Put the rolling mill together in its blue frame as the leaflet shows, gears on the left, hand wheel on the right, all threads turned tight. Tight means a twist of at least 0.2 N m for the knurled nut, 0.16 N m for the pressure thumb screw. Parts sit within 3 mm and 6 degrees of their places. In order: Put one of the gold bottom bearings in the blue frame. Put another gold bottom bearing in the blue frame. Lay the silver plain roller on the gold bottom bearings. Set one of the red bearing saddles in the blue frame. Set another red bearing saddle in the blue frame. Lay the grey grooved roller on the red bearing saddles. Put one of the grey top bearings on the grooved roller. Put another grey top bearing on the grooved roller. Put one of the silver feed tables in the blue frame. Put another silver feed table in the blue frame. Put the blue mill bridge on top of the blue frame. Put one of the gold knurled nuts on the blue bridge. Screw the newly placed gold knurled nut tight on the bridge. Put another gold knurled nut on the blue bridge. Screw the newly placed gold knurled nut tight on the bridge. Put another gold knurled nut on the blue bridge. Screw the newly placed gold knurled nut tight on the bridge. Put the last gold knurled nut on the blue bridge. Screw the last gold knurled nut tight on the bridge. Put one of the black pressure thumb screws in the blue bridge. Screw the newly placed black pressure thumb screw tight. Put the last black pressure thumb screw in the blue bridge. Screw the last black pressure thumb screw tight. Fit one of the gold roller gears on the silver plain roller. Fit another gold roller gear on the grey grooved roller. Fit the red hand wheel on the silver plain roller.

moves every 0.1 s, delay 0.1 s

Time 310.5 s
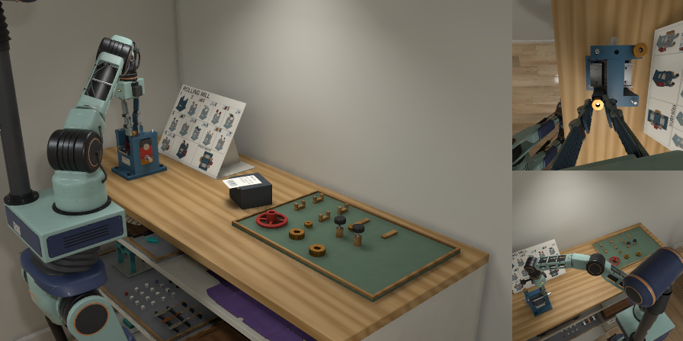C521 R384656770500600501574500567024e392575683

R500500499499555500500
R500500498499555500500
R499500498500555500500
R499500498500555500500
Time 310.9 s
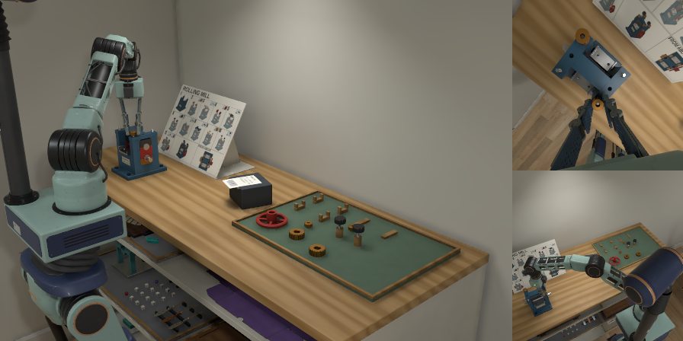C521 R384656770500600501599501489024e389574682

R499500498499555500500
R499500498499555500500
R498500499499556500500
R498500499500556500500
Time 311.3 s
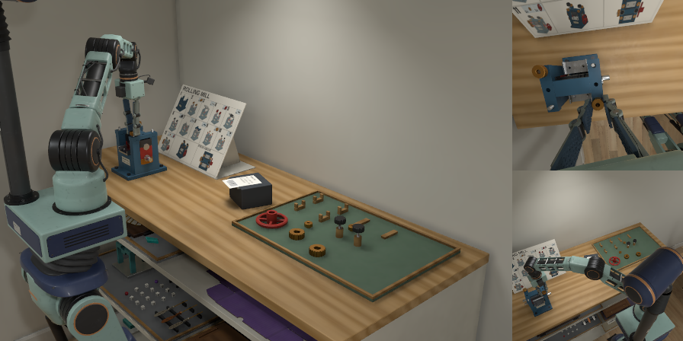C521 R384656770500600501559501419024e385574683

R498500499500555500500
R498500499500555500500
R498500500500555500500
R498500500500555500500
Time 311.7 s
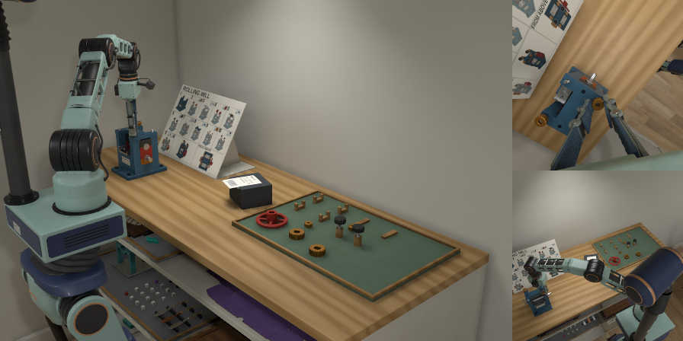C521 R384656769500600500479500402024e381574683

R498500500500555500500
R498500500500555500500
R499500501500552500510
R499500501500532500508
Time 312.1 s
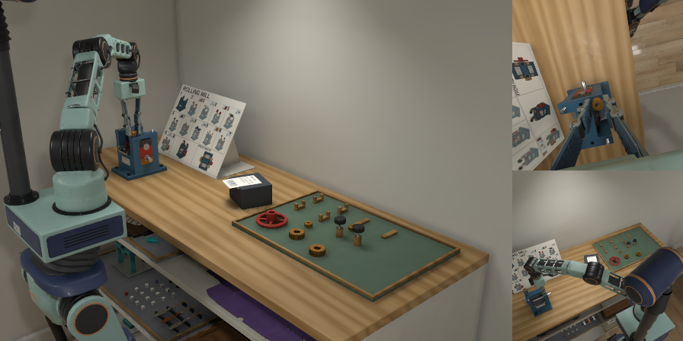C521 R384656769500600500419500442024e378574683

hold
hold
R500500500500496500500
R500500500500477500500
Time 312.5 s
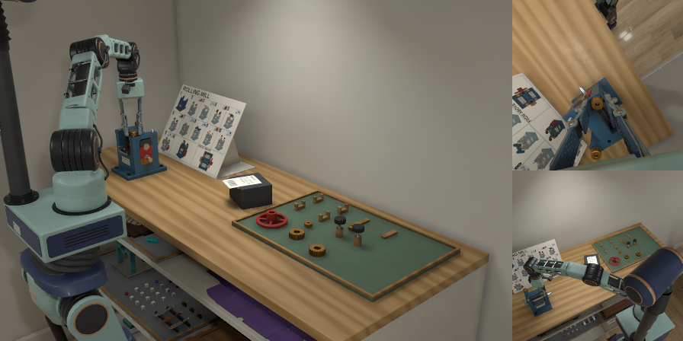C521 R384656769500600500406500467033e376575683

R500500500500456500500
R501500500500447500500
R500500500500445500500
R500500500500444500500
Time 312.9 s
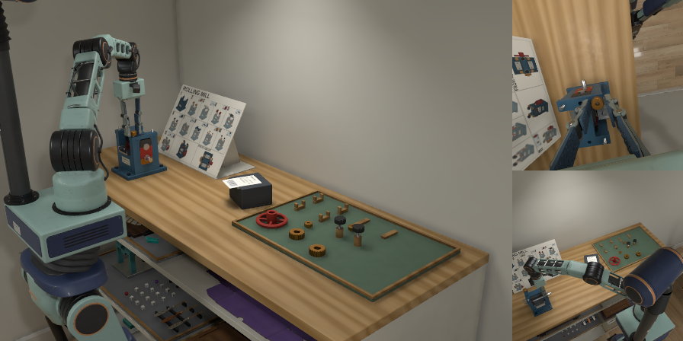C521 R384656769500600500446500416032e380574683

R500500500500445500500
R500500500500445500500
R500500500500445500500
R500500500500445500500
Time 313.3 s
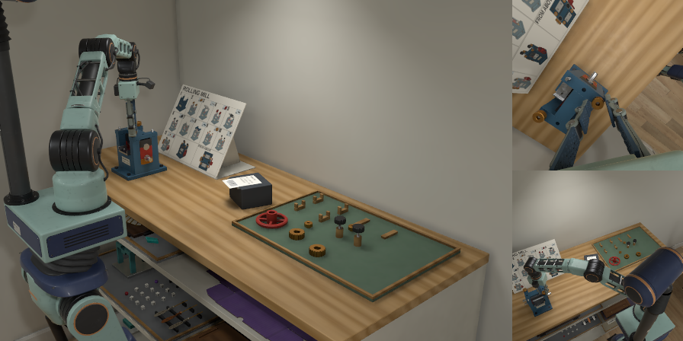C521 R384656770500600501526501404032e384574682

R500500500499445500500
R500501499499445500500
R500501500500446501500
R500500500500446501500
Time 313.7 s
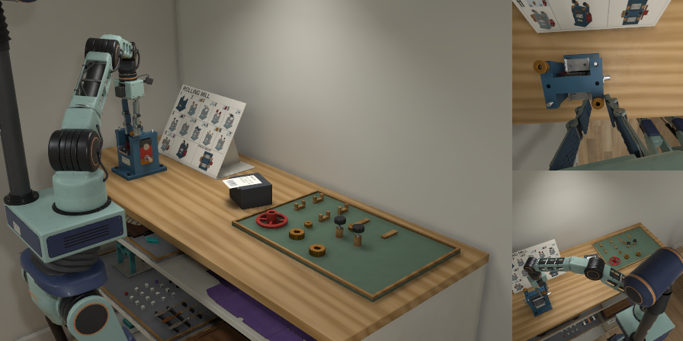C521 R384656769500600500589500455033e388574683

R500500500500445500500
R500500500500445500500
R500500500500445500500
R500500500500445500500
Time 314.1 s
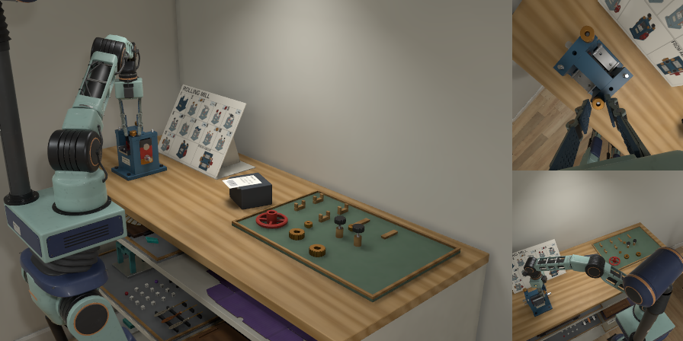C521 R384656769500600500593500537033e391575683

R500500500500446500500
R500500500500445500500
R500500500500445500500
R500500500500445500500
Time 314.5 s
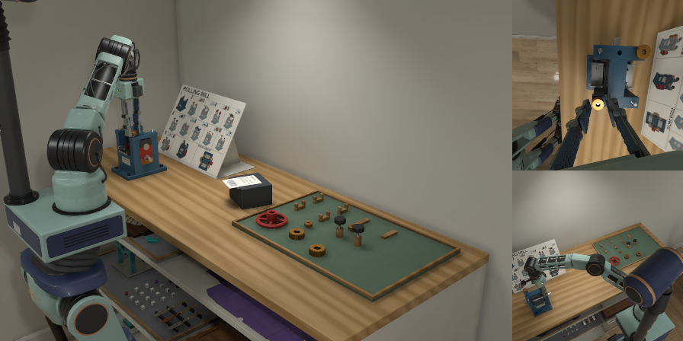C521 R384656769500600500534500594033e395576683

R499500500500445501500
R500500500500445501500
R500500500500446500500
R500500500500445500500
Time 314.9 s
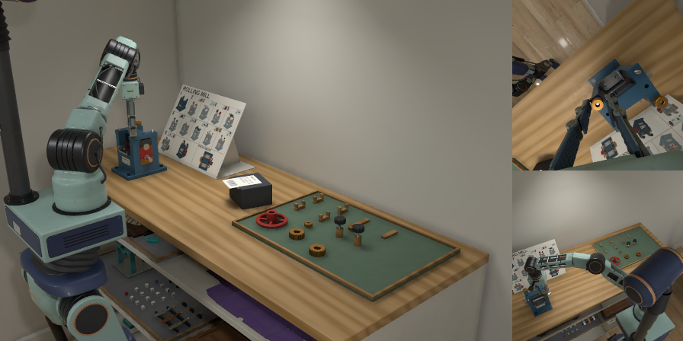C521 R384656769499600500453500588033e398578683

R499500500500449500481
R500500500501469500500
R500500500500489500500
R499500501
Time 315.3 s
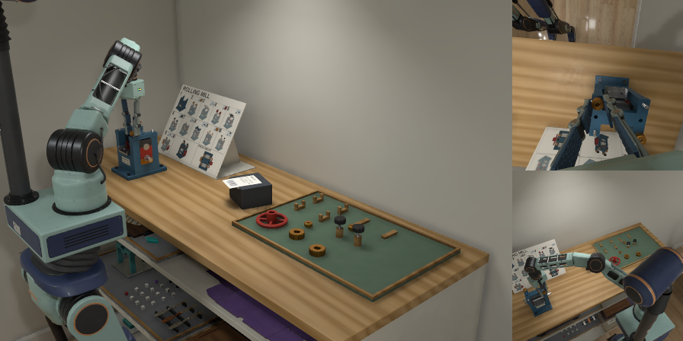C521 R384656769500600500412500547025e400579684

hold
hold
R499500500501524500500
R499500500501547500500
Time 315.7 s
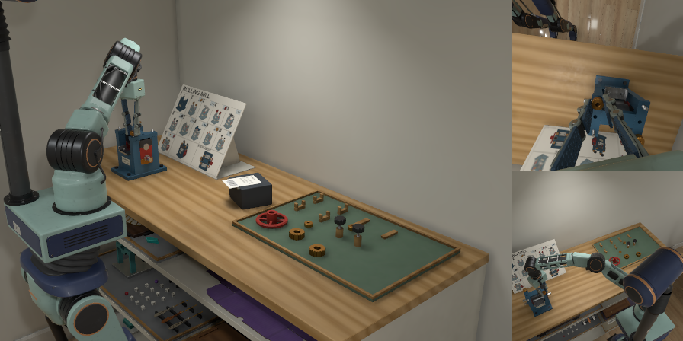C521 R384656769500600500414500551024e399578683

R499500501500555500500e496499500
R499500500500555500500
R499500500500555500500
R499500500500555500500
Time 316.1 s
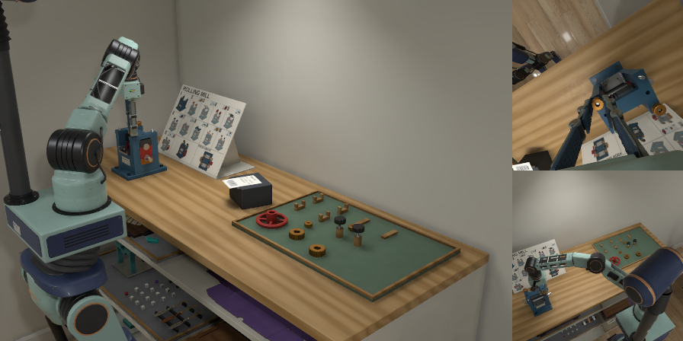C521 R384656769500600500479500598024e397577683

R500500500500555500500
R500500500500555500500
R500500500500555500500
R500500499500554500500
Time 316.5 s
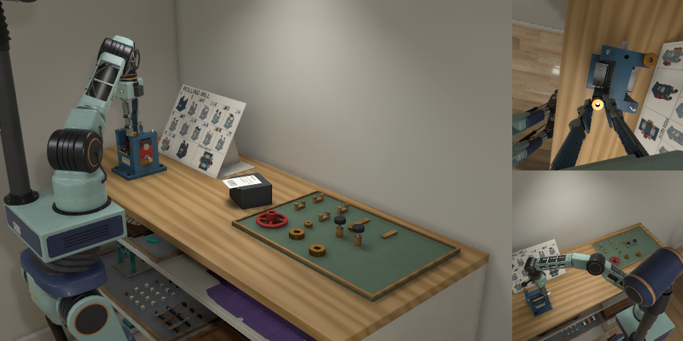C521 R384656770500600500550500586024e394576683

R500500499500555500500
R499500499500556500500
R499500499499555500500
R499500499499555500500
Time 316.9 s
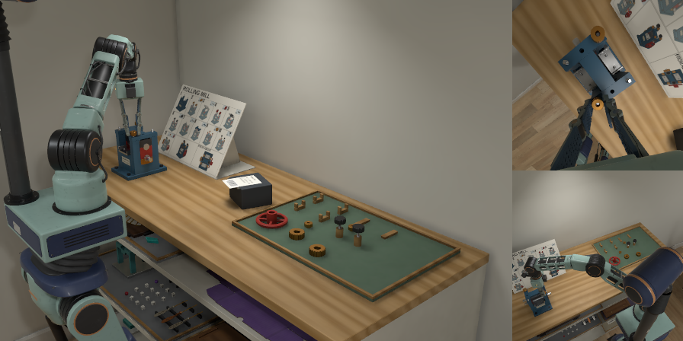C521 R384656770500600501599500510024e389575683

R499500499500555500500
R499500499500555500500
R499500499500555500500
R499500499500555500500
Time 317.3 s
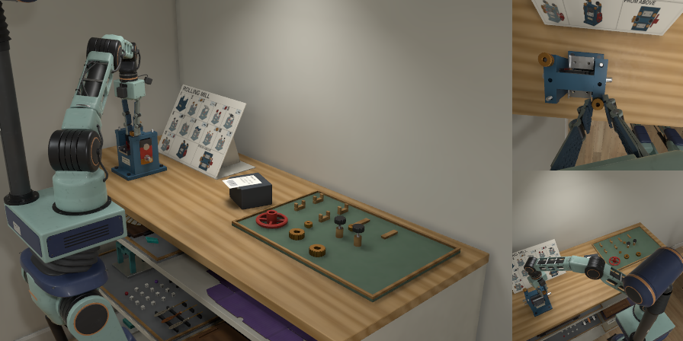C521 R384656770500600500574500433024e386574683

R499500499500556500500
R499500499500555500500
R499500499500555500500
R499500500500555500500
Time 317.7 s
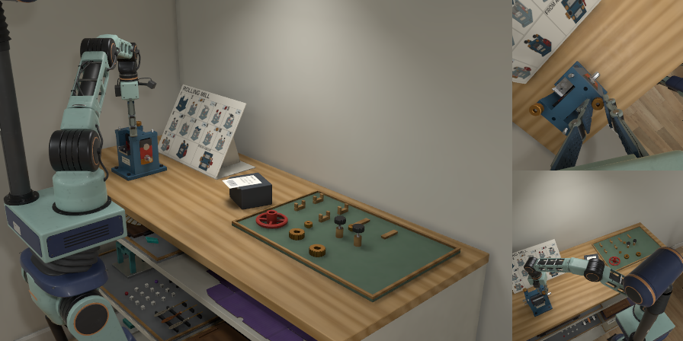C521 R384656769500600501499501400024e382574682

R499500500500555500500
R499500500500555500500
R499500500500554500500
R499500500500551500510
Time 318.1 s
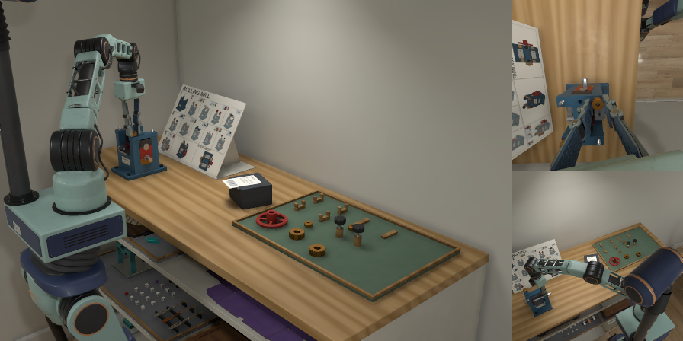C521 R384656769499600500432500426024e379574683

R499500500500532500508
R500500500499511500500
hold
R501500501500496500500
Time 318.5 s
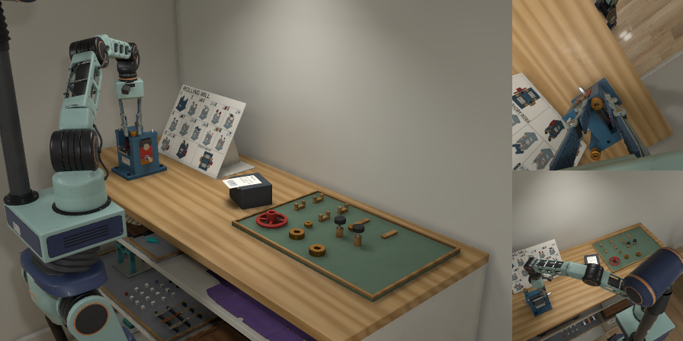C521 R384656769499600500406499467033e376575683

R500500500500476500500
R500500500500456500500
R501500500500447500500
R500500500501445500500
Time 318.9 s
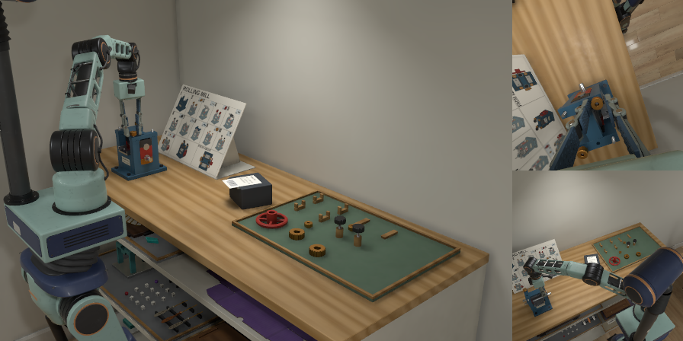C521 R384657769500600500429499429033e379575683

R500500500501445500500
R500500500500444500500
R500500500499445500500
R500500500499445500500
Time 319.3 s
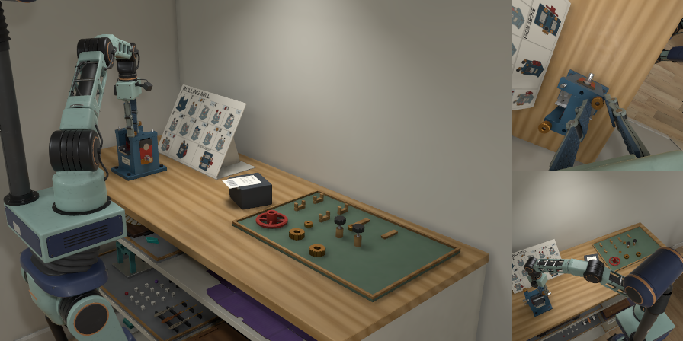C521 R384656770500600500506500400033e383574683

R500500500500446500500
R500501500500445501500
R500500500500445501500
R500500500500445500500
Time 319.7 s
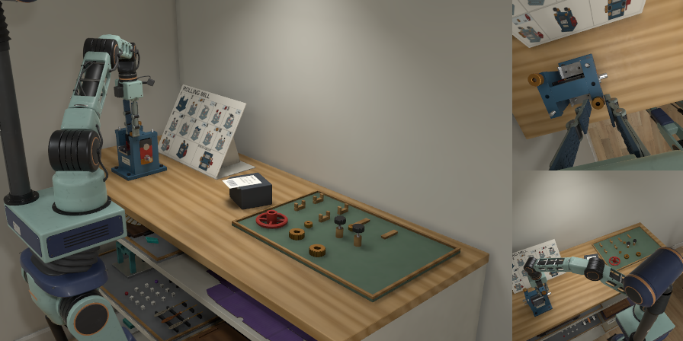C521 R384656769500600500571500430033e386574683

R500500500500445500500
R500500500500446500500
R500500500500446500500
R500500500500444500500
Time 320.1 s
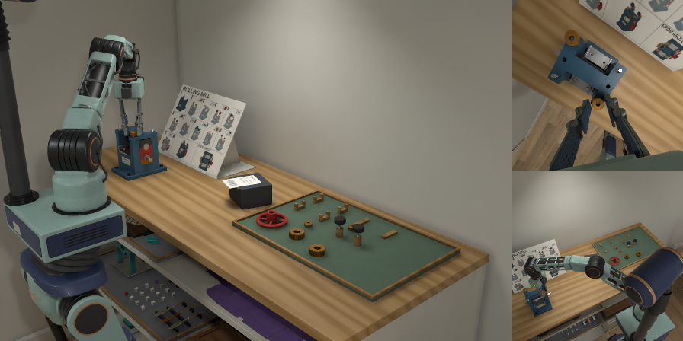C521 R384656770500600500599500516033e390575683

R500500500500445500500
R500500500500445500500
R500500500500445500500
R500500500500446501500
